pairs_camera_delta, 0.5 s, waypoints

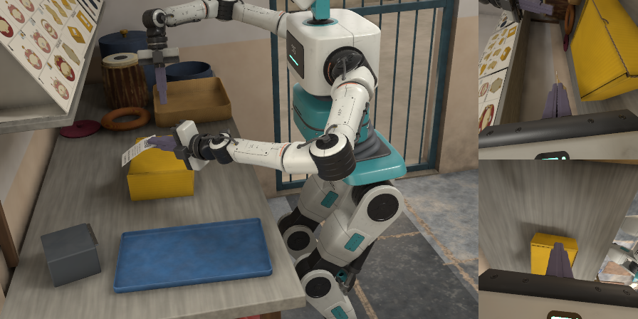R -248 -193 1761, 8 97 21, 99 -9 5, 0. L -237 -48 1495, -77 -8 63, 30 83 48, 0. Base. Camera 803, -6 -89 -46

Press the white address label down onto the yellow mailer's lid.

R: position x=-5 y=+14 z=-15 rotation rx=+0.0 ry=+0.0 rz=-0.1 | L: position x=+31 y=-30 z=+97 rotation rx=+0.4 ry=+5.4 rz=+2.8 grip=-1 | base forward=+0 left=+0 turn_left=+0.0
